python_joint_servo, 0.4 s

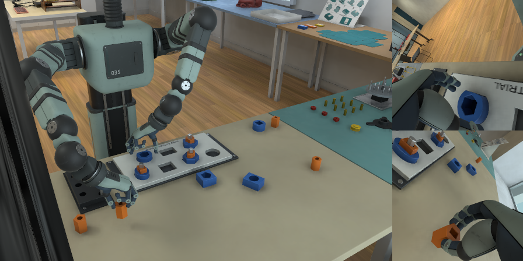R joints 103 26 42 51 16 -57 -107, 623 -211 75, 1 0 -100, 18 98 1, 23, tips 13 22 104, 20 58 105, 5 57 105, -9 34 52. L joints 121 1 32 104 -10 -28 -98, 374 -42 52, 1 0 -100, 50 87 0, 70, tips 13 1 104, 20 -80 105, 5 -81 105, -8 -34 53. Torso joints 715. Base. Camera 1344 -406 698, -75 44 -49, 50 87 1
right.servo_j([1.792, 0.460, 0.725, 0.889, 0.282, -0.989, -1.868])
right.gripper.move(0.023)
right.move_thumb(0.013, 0.022, 0.104)
right.move_index(0.020, 0.058, 0.105)
right.move_middle(0.005, 0.057, 0.105)
right.move_ring(-0.009, 0.034, 0.052)
left.servo_j([2.104, 0.018, 0.559, 1.808, -0.168, -0.494, -1.703])
left.gripper.move(0.070)
left.move_thumb(0.013, 0.001, 0.104)
left.move_index(0.020, -0.080, 0.105)
left.move_middle(0.005, -0.081, 0.105)
left.move_ring(-0.008, -0.034, 0.053)
torso.move(0.715)
base.move(0.000, 0.000, 0.000)

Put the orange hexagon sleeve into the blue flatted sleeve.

right.servo_j([1.988, 0.604, 0.834, 1.352, 0.475, -0.771, -1.897])
right.gripper.move(0.009)
right.move_thumb(0.014, 0.033, 0.101)
right.move_index(0.019, 0.052, 0.103)
right.move_middle(0.005, 0.051, 0.103)
right.move_ring(-0.009, 0.034, 0.049)
left.servo_j([2.265, 0.231, 0.491, 2.003, -0.140, -0.485, -1.699])
left.gripper.move(0.067)
left.move_index(0.020, -0.079, 0.105)
left.move_middle(0.005, -0.079, 0.105)
left.move_ring(-0.008, -0.034, 0.055)
torso.move(0.714)
